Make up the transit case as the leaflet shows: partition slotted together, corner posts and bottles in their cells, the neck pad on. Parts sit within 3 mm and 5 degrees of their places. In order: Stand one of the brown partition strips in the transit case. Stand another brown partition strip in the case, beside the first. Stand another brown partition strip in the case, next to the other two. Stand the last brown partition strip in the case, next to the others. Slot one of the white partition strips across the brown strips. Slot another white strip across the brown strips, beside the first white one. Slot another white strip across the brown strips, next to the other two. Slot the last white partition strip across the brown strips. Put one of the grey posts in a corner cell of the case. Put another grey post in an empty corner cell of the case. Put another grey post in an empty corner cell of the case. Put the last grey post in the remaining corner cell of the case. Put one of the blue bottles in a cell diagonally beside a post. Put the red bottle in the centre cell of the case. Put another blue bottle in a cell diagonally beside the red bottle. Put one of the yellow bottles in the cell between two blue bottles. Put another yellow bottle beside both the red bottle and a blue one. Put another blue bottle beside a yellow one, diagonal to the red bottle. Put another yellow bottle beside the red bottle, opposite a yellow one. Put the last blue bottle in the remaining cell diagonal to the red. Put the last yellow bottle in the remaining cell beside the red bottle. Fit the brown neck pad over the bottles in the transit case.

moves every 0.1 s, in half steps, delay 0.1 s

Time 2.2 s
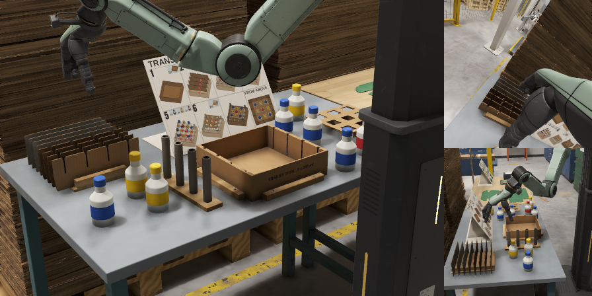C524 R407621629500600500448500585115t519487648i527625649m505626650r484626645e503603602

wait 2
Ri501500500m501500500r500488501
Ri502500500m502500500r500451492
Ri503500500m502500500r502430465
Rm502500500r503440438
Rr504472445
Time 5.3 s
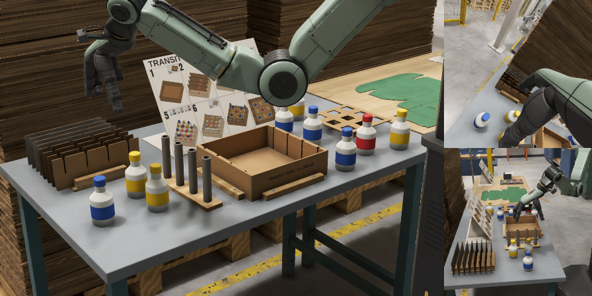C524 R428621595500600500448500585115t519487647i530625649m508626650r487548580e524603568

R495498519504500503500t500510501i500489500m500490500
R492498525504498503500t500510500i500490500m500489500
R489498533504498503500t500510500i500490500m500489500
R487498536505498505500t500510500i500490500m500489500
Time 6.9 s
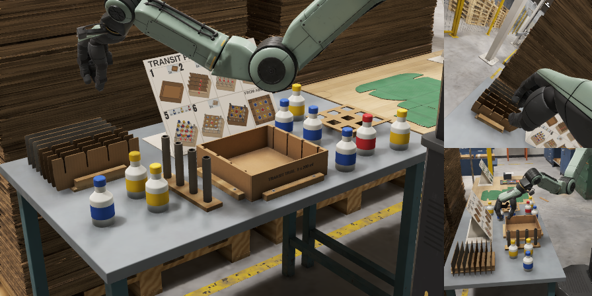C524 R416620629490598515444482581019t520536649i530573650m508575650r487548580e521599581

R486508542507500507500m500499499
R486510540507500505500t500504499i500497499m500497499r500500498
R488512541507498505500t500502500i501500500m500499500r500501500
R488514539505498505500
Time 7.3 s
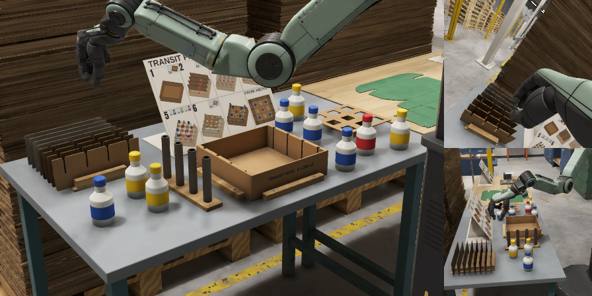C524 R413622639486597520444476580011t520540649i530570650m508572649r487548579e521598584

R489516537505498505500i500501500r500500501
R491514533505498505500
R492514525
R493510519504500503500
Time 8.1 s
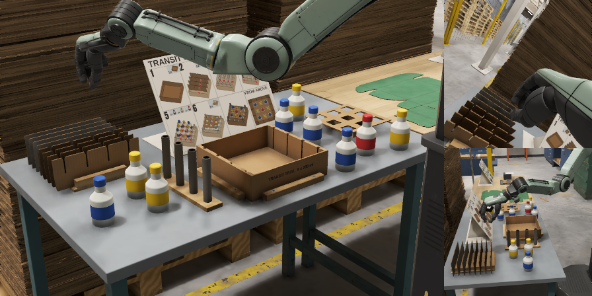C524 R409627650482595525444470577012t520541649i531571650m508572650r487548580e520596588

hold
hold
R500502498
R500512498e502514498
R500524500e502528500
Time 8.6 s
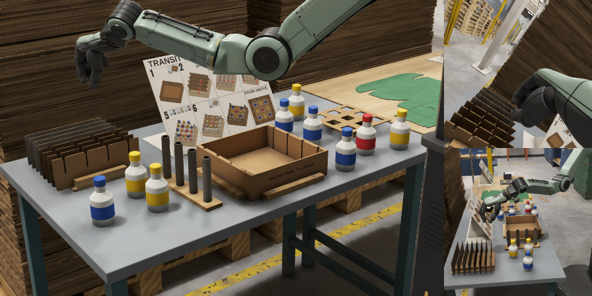C524 R409629650482595525444470577012t520541649i531571650m508572650r487548580e520597588

R500536500e500540500
R500544502e502544500
R500554500e502546498
R500552500e502544498
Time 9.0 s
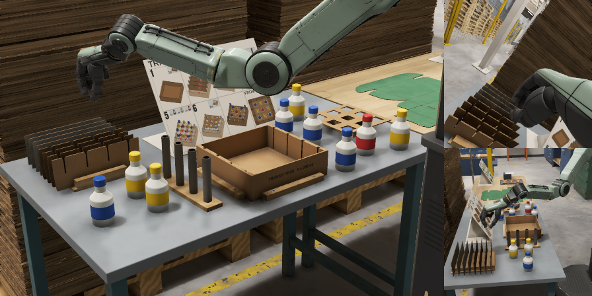C524 R409639650482595525444470577012t520541649i531571650m508572650r487548580e520607588

R500546500e502544500
R500542500e502544500
R502544500e502544500
R500542500e502542500
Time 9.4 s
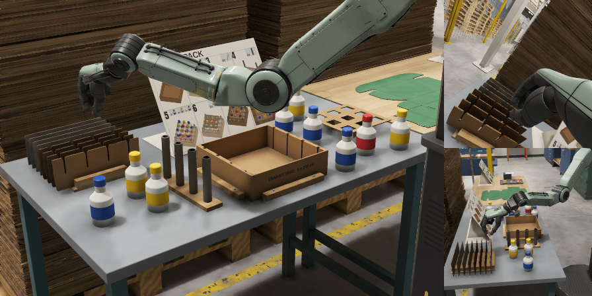C524 R409649650482595525444470577012t520541649i531571650m508572650r487548580e521617588

R500540500e500542500
R500538500e500542500
R500542500e502544500
R500544500e502544500
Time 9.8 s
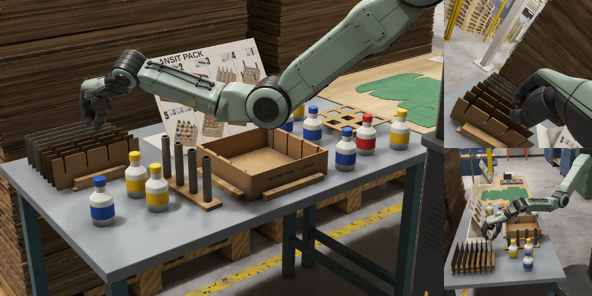C524 R409658650482595525444470577012t520541649i531571650m508572650r487548580e520626588

R500542500e502544500
R500532500e500542500
R500520500e500534500
R500508500
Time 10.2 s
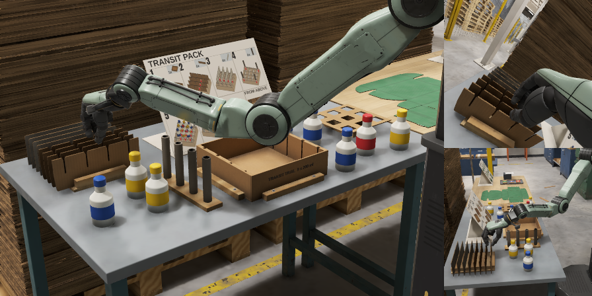C524 R409666650482595525444470577012t520541649i531571650m508572650r487548580e520635588

hold
hold
hold
hold
R502516498
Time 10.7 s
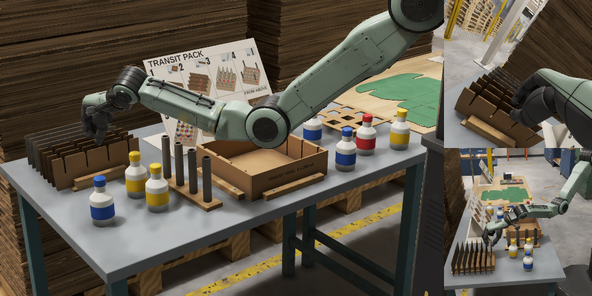C524 R409666650482595525444470577012t520541649i531571650m508572650r487548580e520635588

R503530496502498500500
R501534496
R500532498
R502532498
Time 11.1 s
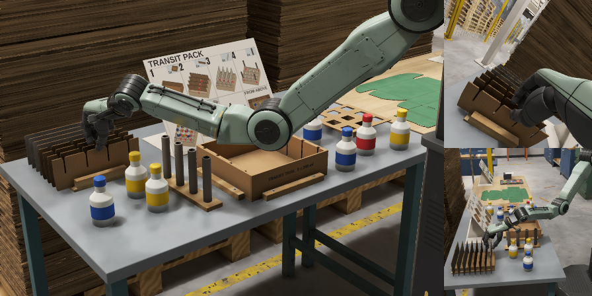C524 R409672649482595525444469576012t520541649i531571650m508572650r487548580e521637587

R502526500
R500514500
R500504500
hold
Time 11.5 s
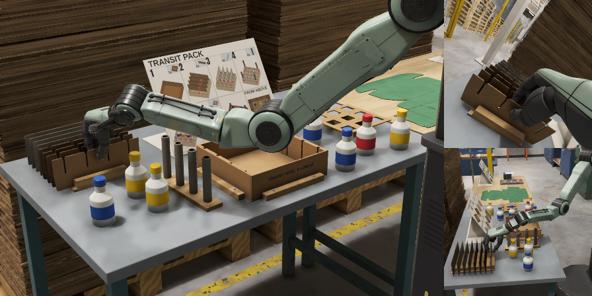C524 R409676649482595525444469577012t520541649i531571650m508572650r487548580e522637587

hold
R500498502493502495500t500504500i500497500m500497500
R497498504485502490500t500506500i500495500m500495500
R497498506481500489500t500506500m500495500
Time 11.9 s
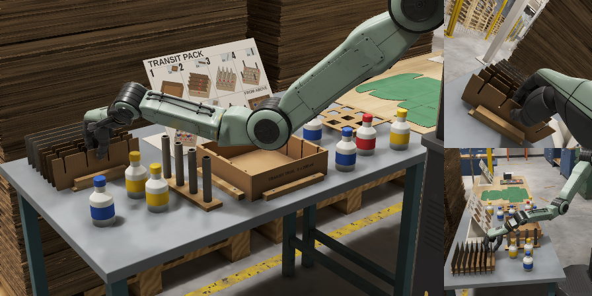C524 R409676649486597520443475579006t520544649i531569650m508569650r487548580e519634588

R497500506482500487500t500506500i500495500m500495500
R497498504484500487500t500505500i500495500m500495500
R497498504483500489500t500502499i500499499m500499499
R500500502489500492500t500508497i499498499m500498498r500500498
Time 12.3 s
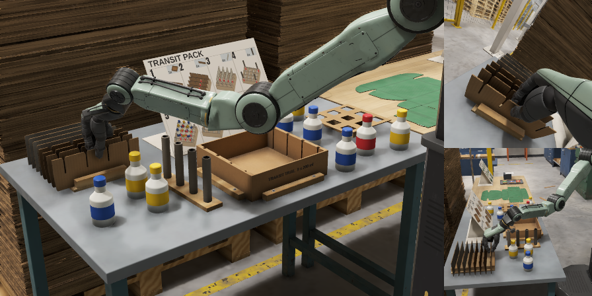C524 R409676649493599509442489581000t520546650i531565651m508565651r487548580e515628592

R500496502t501514495i499496498m500496497r500500496
R500478500t502517494i498493498m500494497
R502456502t502515494r500500496
R514434504t501515495i498492497m499493497r500500497
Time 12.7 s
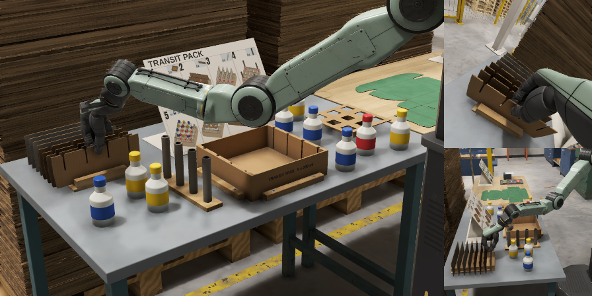C524 R409671650496600506442493581000t520548649i530566650m509566650r487548576e513625594

R525416508r500500497
R537408511r500500497
R546406517
R558418529i499493497r500501497
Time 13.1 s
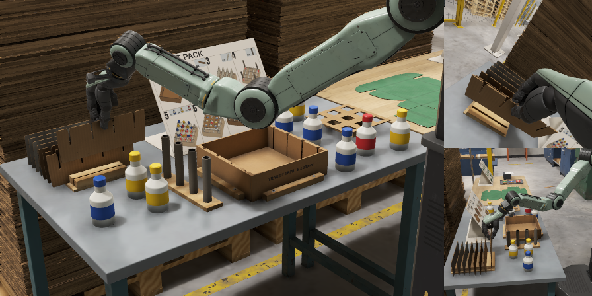C524 R417652652495600506442492581000t519548649i530565650m508565650r487548572e515627596

R571436539498502498500
R582460550t502515494r500501497
R589478555
R593494554r500501498
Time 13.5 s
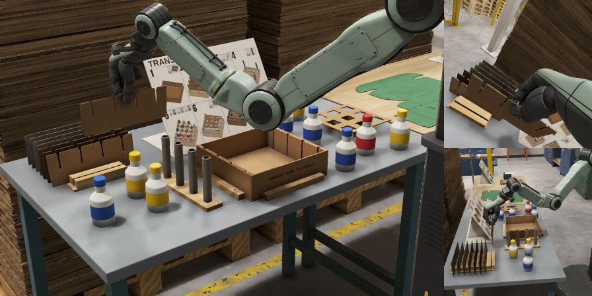C524 R434642662495600506442493581000t520548648i531565650m508565650r487550569e523631601

R596500550
R601502539t502515495r499502499
R605500528
R609502518
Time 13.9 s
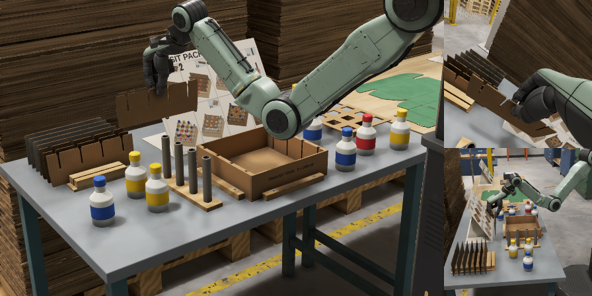C524 R453641670495600506442493581000t520548648i531565650m508565650r486551567e531638605

R610504510
R608512506
R606520509498502498500
R603532515
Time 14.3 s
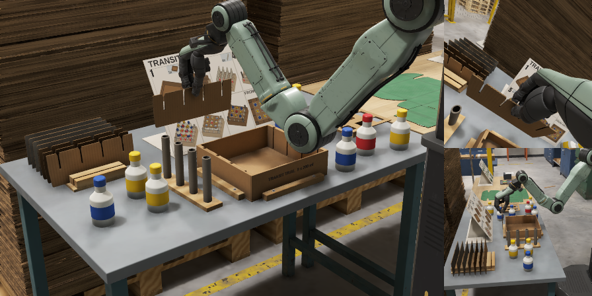C524 R480643672495600506443492582000t520548649i531565650m508565650r486552567e548649604

R598540518
R592548522
R581548524
R564540519
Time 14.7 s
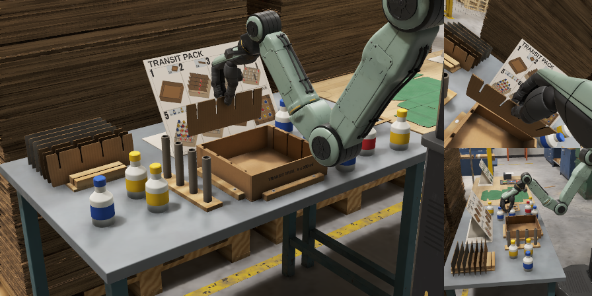C524 R500653677495600505443493582000t520548649i531565650m508565650r486552567e562656601

R543528512
R521514505
hold
R500500500
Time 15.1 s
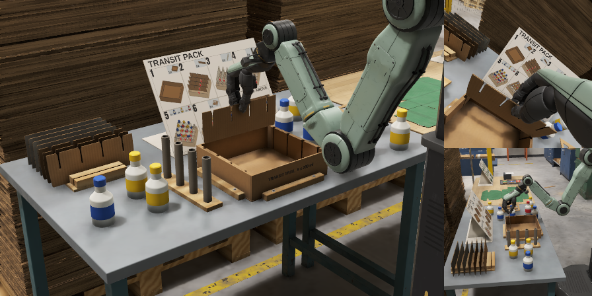C524 R506657678496600505443493582000t520548649i531565650m508565650r486552567e567657599

hold
R500502502
R502508502
R501516504502500500500
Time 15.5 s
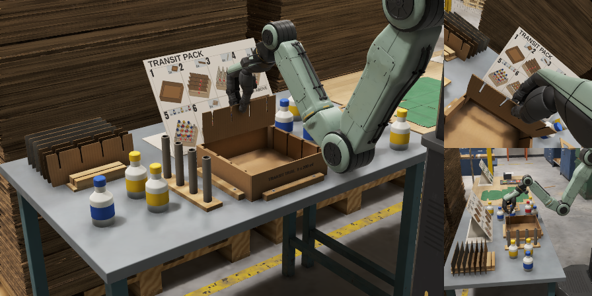C524 R506658678496600505443494582000t520548649i531565650m508565650r486552567e567657599

R500522502
R500524500
R500524500
R500524500
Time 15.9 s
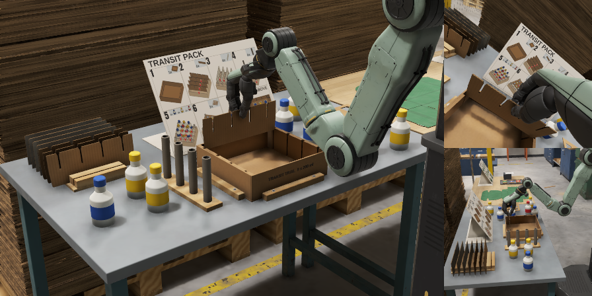C524 R506663679496600506443493582000t520548649i531565650m508565650r486552567e568659596

R500534500
R500546500
R500550500
R500546500
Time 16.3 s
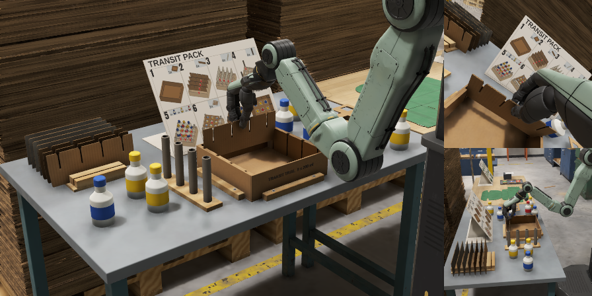C524 R506672679496600506443493582000t520548649i531565650m508565650r486552567e571661592

R500536500
R500524500
hold
hold
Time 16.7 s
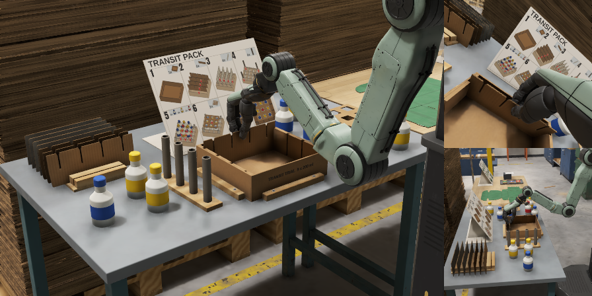C524 R506678679496600506443493582000t520548649i531565650m508565650r486552567e572661590

hold
Rt502511496i499495498m500495498
Rt501504499i500498499m500498499
R500500500500498500500t500499500i500501500m500501500
hold
R500500500t500499500i500501500m500501500
Ri500501500m500501500
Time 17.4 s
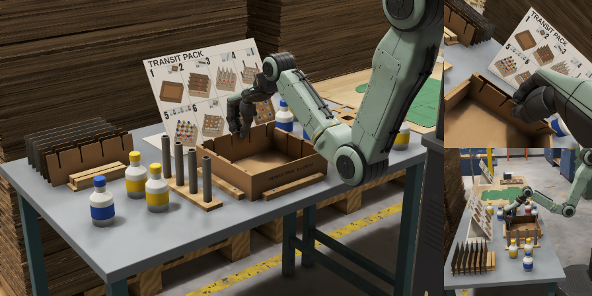C524 R506678679496600506442493581002t520546649i531567650m508567650r486552567e573662590

Rt500497500i500503500m500503500
R500496500t500494500i500505500m500505500r500499503
R500478500t500495500m500504500r501497507
R498454500i500502500r501497508
R490430497504500503500r500498508
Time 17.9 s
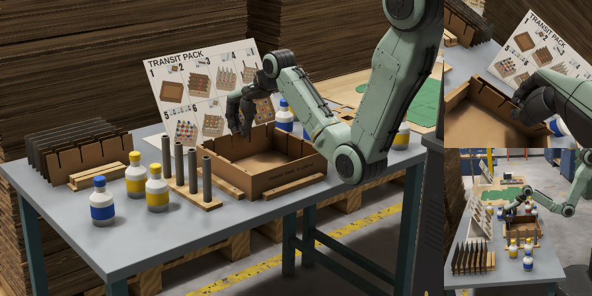C524 R506673679496600506442493581012t519541649i531572650m508572650r487549574e571661592

R475420492506500503500r500500505
R440446485506500503500r500500504
R406480478503500505500
R395500472504500503500
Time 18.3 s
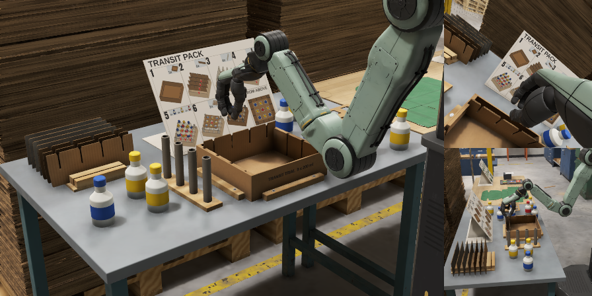C524 R493661676493599510443488581012t520541649i531571650m508572650r487548579e564658595

R395500472506500503500
R395500472505498505500
R395500472507498507500
R395500474
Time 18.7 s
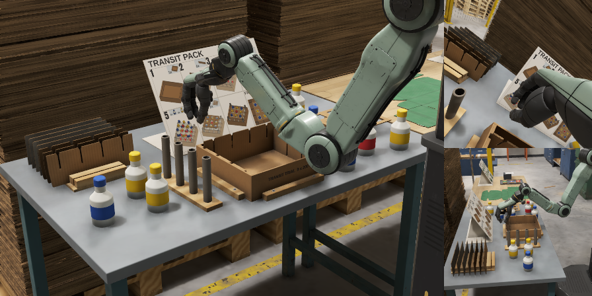C524 R473661671491599513442484580012t520541649i531571650m508572650r487548580e556656595

R395502474505500505500
R395502474507500505500
R395504472507498505500
R395506472507498507500
